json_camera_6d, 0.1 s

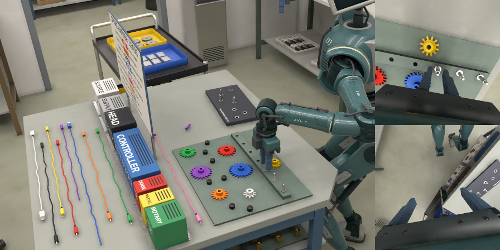R 433 -532 2018, 8 85 52, -38 51 -77, 110. L 267 130 1542, 8 85 52, 31 48 -82, 26. Base. Camera 986, -8 -85 -52
{"right": {"position": [0.433, -0.532, 2.018], "rotation": [0.920, 0.136, -0.368, -0.384, 0.509, -0.771], "gripper": 0.110}, "left": {"position": [0.267, 0.130, 1.542], "rotation": [0.948, -0.229, 0.223, 0.309, 0.476, -0.823], "gripper": 0.026}, "base": [0.000, 0.000, 0.000]}

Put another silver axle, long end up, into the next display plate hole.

{"right": {"position": [0.433, -0.532, 2.018], "rotation": [0.920, 0.136, -0.368, -0.384, 0.509, -0.771], "gripper": 0.110}, "left": {"position": [0.268, 0.137, 1.546], "rotation": [0.948, -0.228, 0.224, 0.309, 0.475, -0.824], "gripper": 0.026}, "base": [0.000, 0.000, 0.000]}
